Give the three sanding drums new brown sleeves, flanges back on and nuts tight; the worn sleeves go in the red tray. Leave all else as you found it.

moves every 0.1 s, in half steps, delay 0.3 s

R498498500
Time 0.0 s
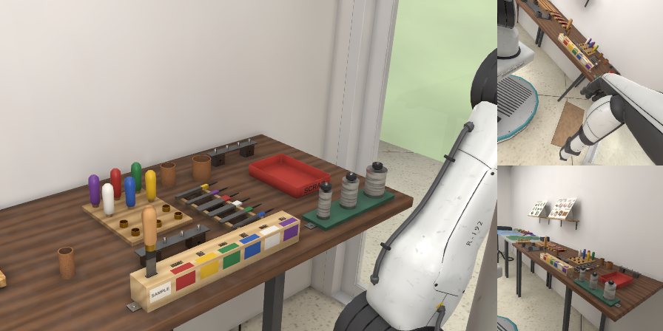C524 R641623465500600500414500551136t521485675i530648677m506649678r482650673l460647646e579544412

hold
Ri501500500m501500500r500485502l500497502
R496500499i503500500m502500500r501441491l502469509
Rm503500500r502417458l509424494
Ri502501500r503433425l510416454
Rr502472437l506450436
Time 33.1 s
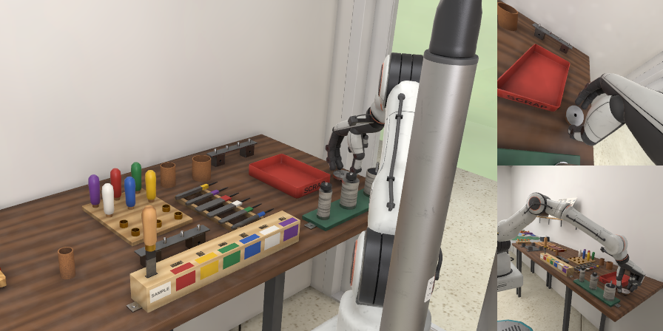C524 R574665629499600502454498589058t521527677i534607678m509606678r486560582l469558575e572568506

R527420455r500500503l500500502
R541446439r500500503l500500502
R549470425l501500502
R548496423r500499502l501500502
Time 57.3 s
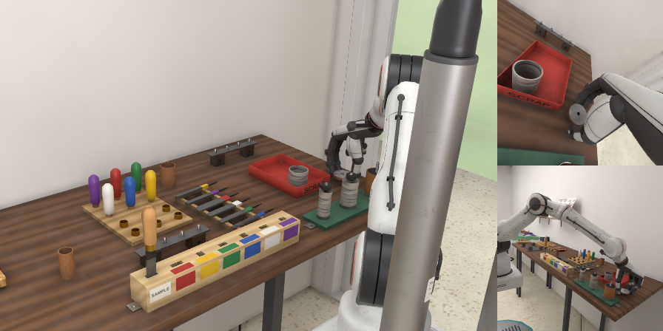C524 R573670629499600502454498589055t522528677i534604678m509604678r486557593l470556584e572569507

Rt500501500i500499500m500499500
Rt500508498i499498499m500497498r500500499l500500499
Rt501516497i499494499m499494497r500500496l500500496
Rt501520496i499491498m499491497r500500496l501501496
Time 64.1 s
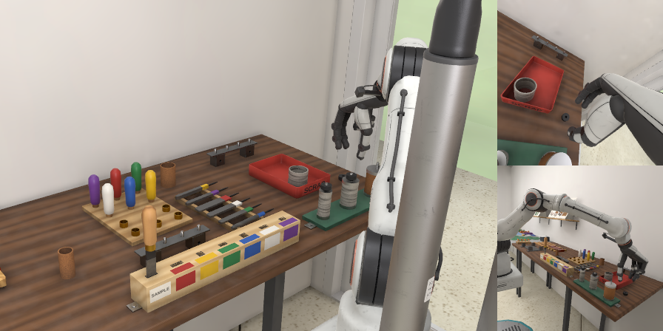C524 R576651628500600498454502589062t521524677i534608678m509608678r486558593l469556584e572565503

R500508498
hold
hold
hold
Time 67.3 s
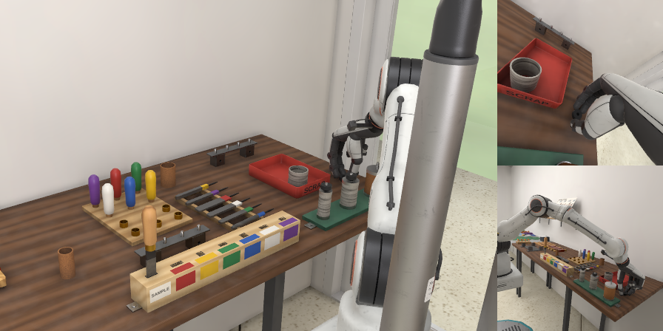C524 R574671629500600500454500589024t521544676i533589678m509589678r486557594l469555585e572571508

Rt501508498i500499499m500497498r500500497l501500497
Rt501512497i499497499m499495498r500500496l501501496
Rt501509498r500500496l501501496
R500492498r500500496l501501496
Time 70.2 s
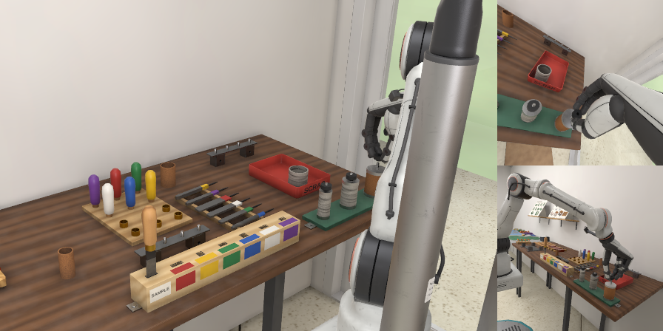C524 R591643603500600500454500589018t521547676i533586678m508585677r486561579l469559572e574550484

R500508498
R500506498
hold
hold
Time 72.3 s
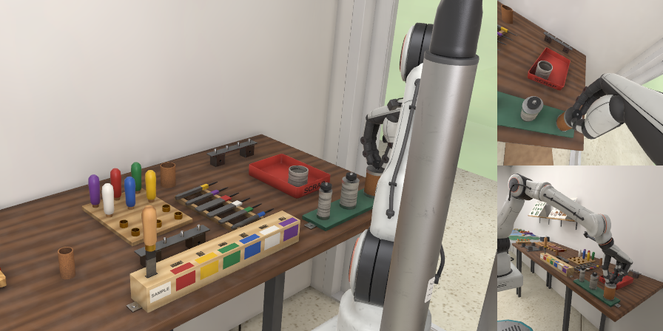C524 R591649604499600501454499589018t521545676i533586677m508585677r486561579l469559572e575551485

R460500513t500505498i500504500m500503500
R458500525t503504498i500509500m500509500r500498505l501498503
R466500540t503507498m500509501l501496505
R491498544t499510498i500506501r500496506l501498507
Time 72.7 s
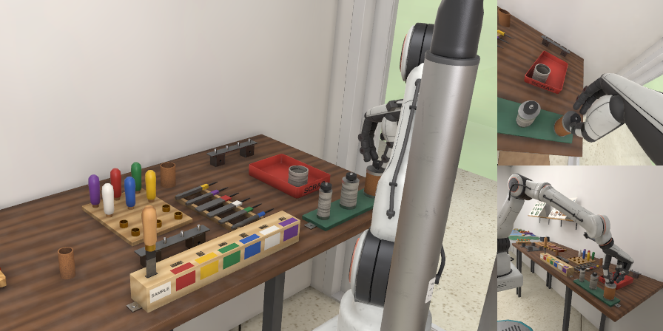C524 R589648606498600504454495589033t519533678i533588677m508587677r486561579l469559572e575551485

R514498538t496508498m500503500r500498507l500499504
R534498521t495503499r500499506l500500503
R541500501t496500500r500501505l500500502
R535498478t496496501r500500503l501500502
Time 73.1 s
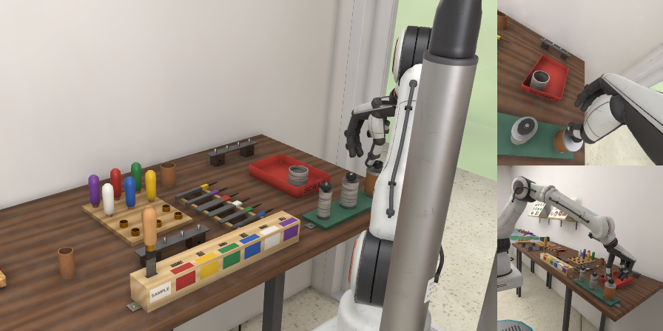C524 R582648613497600504455495589040t526535676i533597678m508597678r486558585l470556578e573554490

R524500460t498494502r500500503l501500502
R504500453502500500500t500490502l501500503
R487502456t503489503
R467500473t508491502
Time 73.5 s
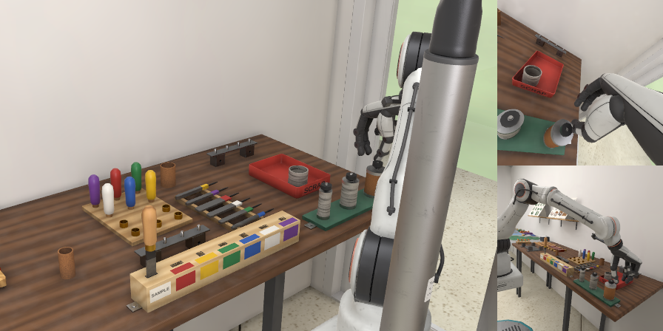C524 R589648614497600505454495589033t519544674i533598678m508598678r486557592l469556581e576556492

R457498497t509497501
R459498521t508502500
R469498535t504505500
R493498542t501509499
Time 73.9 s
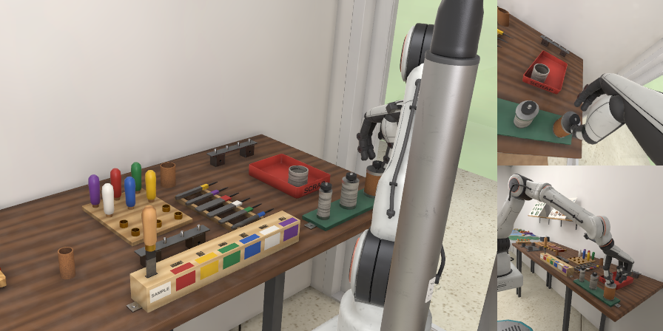C524 R588648606498600506454494589047t517529677i533598678m508598678r486557594l470556584e575551485

R514498538t497510499
R532498521t493508499
R543500501t491502499
R537500478t491497500
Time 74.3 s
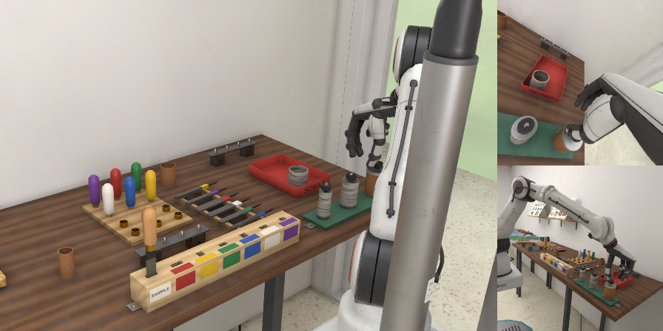C524 R582648612497600505455495589047t529530678i533598678m508598678r486557594l470556584e573553490

R526502461t494492501
R506502452t498489502
R487502456t502487502
R467500473t506490502
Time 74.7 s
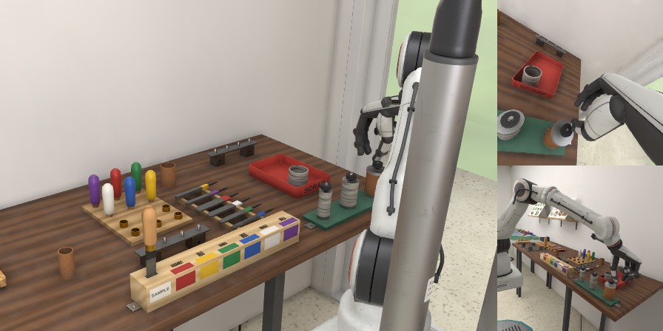C524 R589648614497600505455494589032t520545675i533598678m508598678r486557594l470556584e576555491

R457498497t508496501
R459498521t507501501
R469500535t506506500
R492500540t502511499
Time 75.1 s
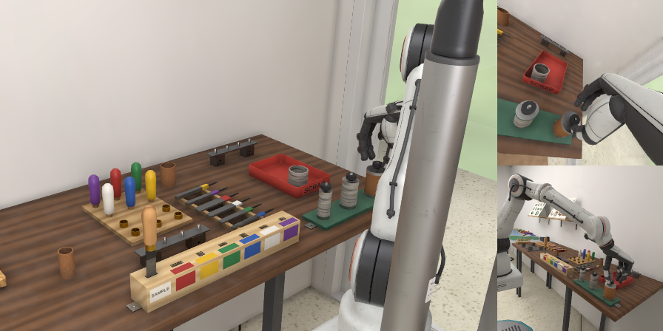C524 R588649607498600506454494589047t515529677i533598678m508598678r486557594l470556584e575551486

R512498539t498513498
R532496523t494511498
R543498503t491505499
R539500479t491499500
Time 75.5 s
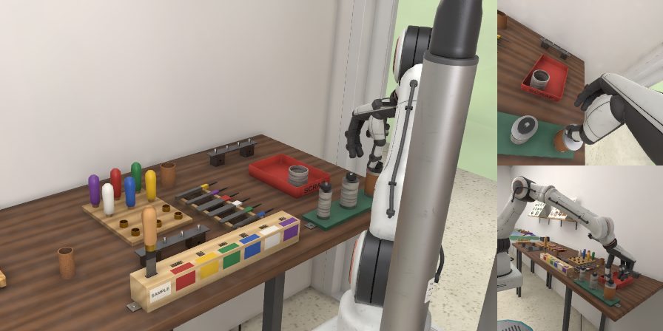C524 R582649612497600504455495589050t529527678i533598678m508598678r486557594l470556584e573553490

R526502461t493494501
R506502452t497490502
R487502456t501487503
R467502473t506489503
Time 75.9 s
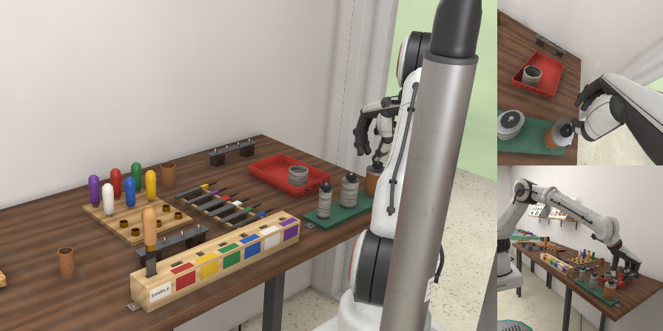C524 R589648614497600505455494589032t521545674i533598678m508598678r486557594l470556584e576555491

R457500497t509495502
R459498519t509500501
R467500536t508506500
R491500542t504512499
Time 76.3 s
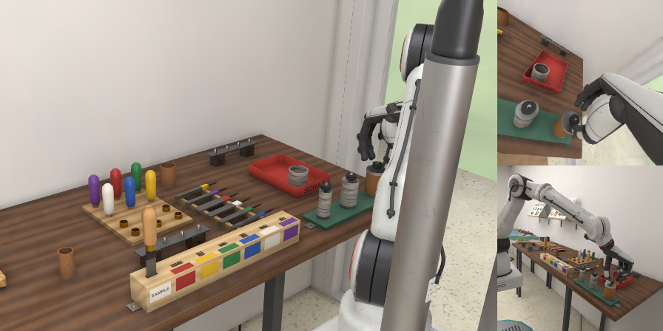C524 R588649607498600506454494589047t514530677i533598678m508598678r486557594l470556584e575551486

R512500539t499515498
R532500523t494512498
R543500503t491505498
R539500479t492499500
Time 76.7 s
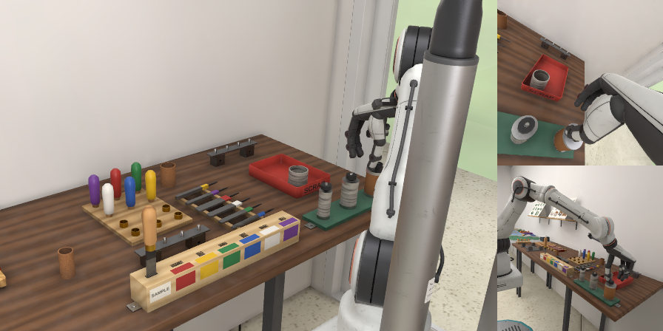C524 R582649612497600504455495589050t529526678i533598678m508598678r486557594l470556584e573553490

R526500461t494494501
R506500452t497490502
R486502454t501486503
R467502473t506487503
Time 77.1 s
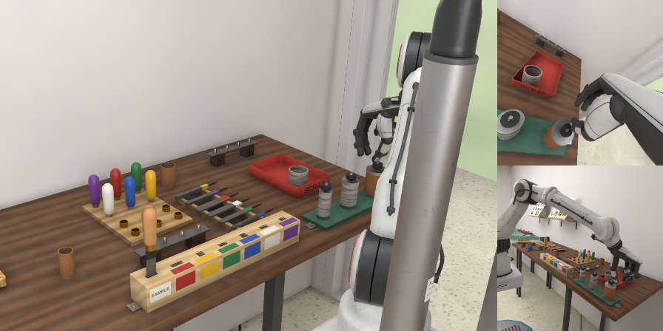C524 R589649614497600505455494589031t522546674i533598678m508598678r486557594l470556584e576556492

R455502497t509493502
R457500523t508499500
R466500542t507506500
R486502549t505513499
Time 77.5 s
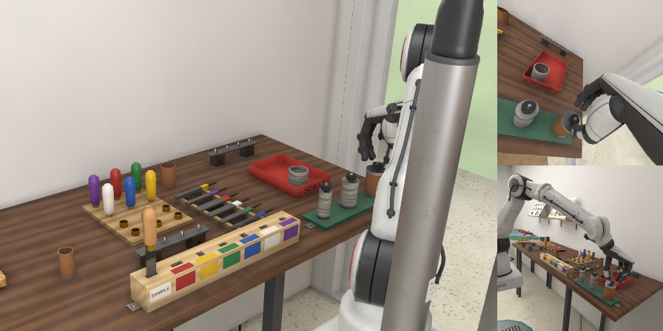C524 R589649607498600506454494589046t515531677i533598678m508598678r486557594l470556584e575551486

R507502545t499518498
R535502527t494515498
R551498502t494508499
R540498473t495503500
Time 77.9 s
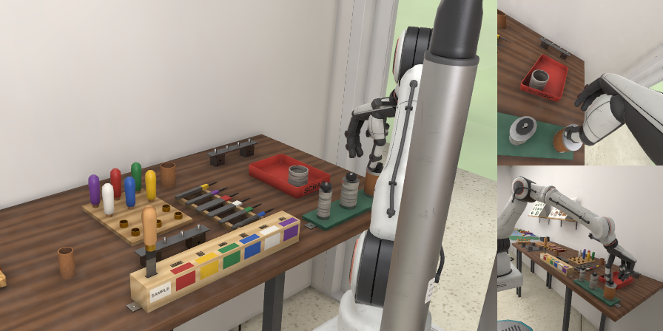C524 R582649613498600504455495589052t529524678i533598678m508598678r486557594l470556584e573554490

R519498452t497499500
R498498448t499495501
R484500454t503491502
R465500473t508490502
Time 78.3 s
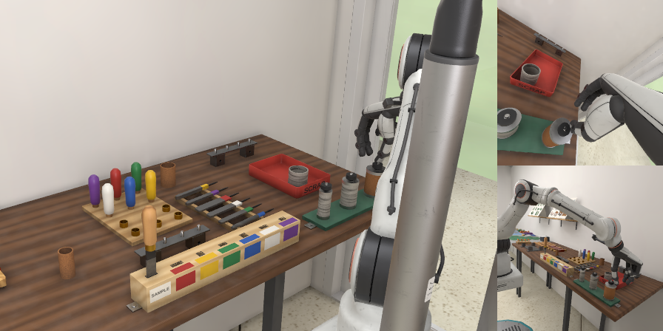C524 R590649615497600505454494589035t521541676i533598678m508598678r486557594l470556584e577556492

R455500497t511495501
R457502521t511500500
R463500532t510507500
R466502516t504511499
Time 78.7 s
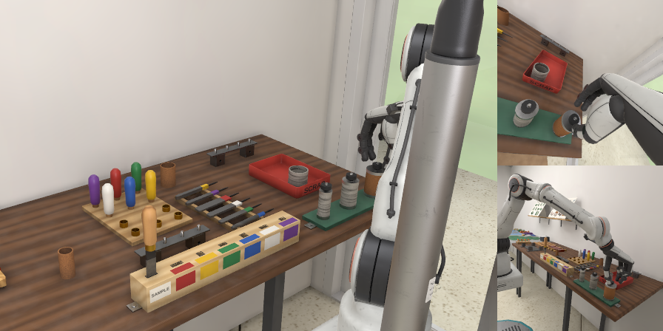C524 R589649606498600506454493589045t514532677i533598678m508598678r486557594l470556584e575551486

R470502489t500514499
R499500460t499509499
R530498448t498504499
R555498467t496499500
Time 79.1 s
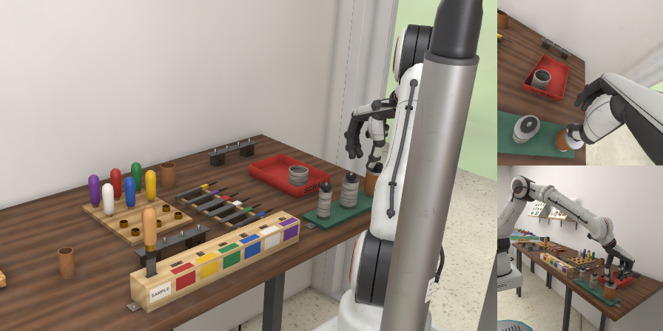C524 R581649610498600505454495589047t526530677i533598678m508598678r486557594l470556584e572552488

R560502492t496497500
R541502503
Rt499498500
hold
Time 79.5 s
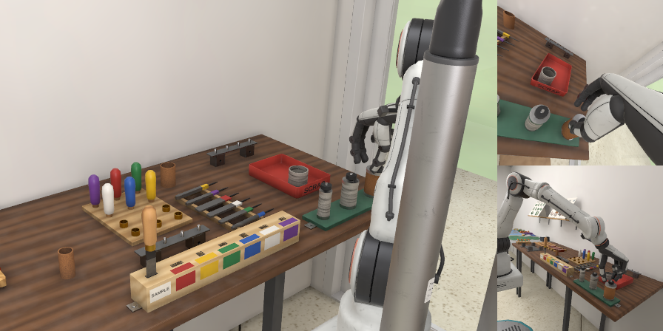C524 R585649602498600506454494589039t524538676i533598678m508598678r486557594l470556584e573549482

hold
R500498498t500502500i500496499m500498500
Rt500504500i500494499m500496500
Ri500495500m500496500
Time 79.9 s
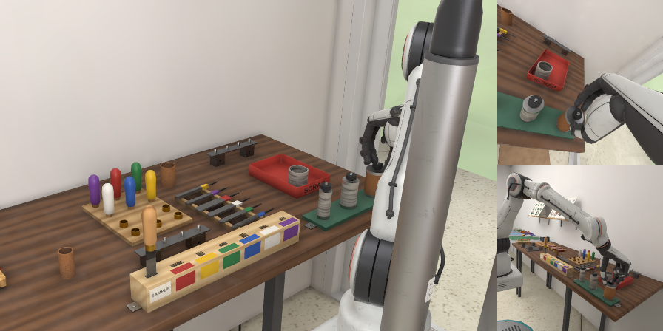C524 R591650603497600505454494589042t521535676i533598678m508598678r486557594l470556584e575550484

Rt500503500i500497500m501496500
Rt500503500i500496500m501496500
Rt500503500i500496500m500496500
Rt500503500i500496500m500495500
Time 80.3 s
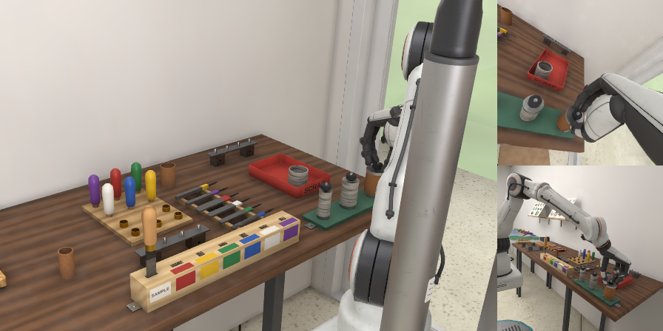C524 R591650603497600505454494589034t522538676i533593678m508595678r486557594l470556584e575550484

Rt500503500i500501500m500495500
Rt500503500m500495500
Rt499504500i500501500m499500500
Rm500501500
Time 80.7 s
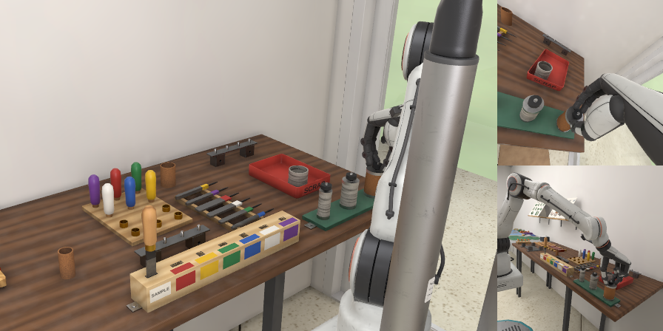C524 R591650603497600505454494589026t522542676i534589678m509589678r486557594l470556584e575550484

Rt500502499i500499500m500497499
Rt502515496i499492498m500490497r500500497l500500498
Rt503531489i498485495m499483493r500500496l500500496
Rt505543482i497480493m499479490r500500496l501501496
Rt505543481r500500496l501501496
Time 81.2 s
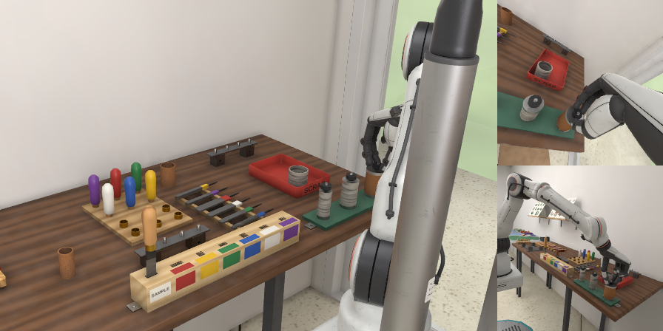C524 R591650603497600505454494589023t521545676i534590678m509587678r486557594l470556584e575550484

Rt505544481i497480493m499478490r500500496l501501497
Rr500500496l500501497
R498498498502502502500r500501496l500501497
R497498496502512502500r499501496l500501497
